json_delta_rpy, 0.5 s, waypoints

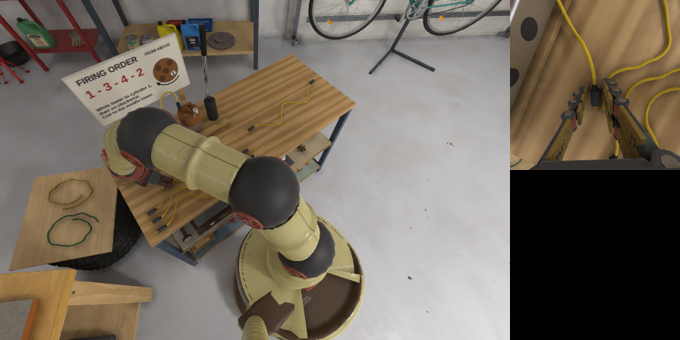R 624 186 31, 13 -25 -96, -89 -45 -1, 26. Base. Camera 29 155 960, 37 -30 -88, -62 -79 1

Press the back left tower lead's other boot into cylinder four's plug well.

{"arm": {"position": {"x": -0.3, "y": -0.7, "z": -1.8}, "rotation": {"roll": -0.1, "pitch": 0.0, "yaw": 0.0}, "grip": 0.00}, "base": {"forward": 0.0, "left": 0.1, "turn_left": 0.0}}
